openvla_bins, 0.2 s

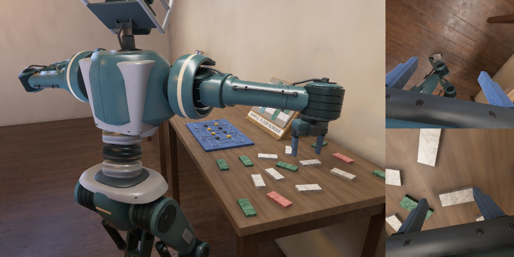R 407 83 979, 2 93 36, 99 -8 14, 80. L -411 -140 1319, 2 93 36, 86 -20 46, 110. Base. Camera 485, -3 -93 -36

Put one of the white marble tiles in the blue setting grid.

135 135 123 129 130 129 187 128 128 128 128 128 128 255 128 128 128
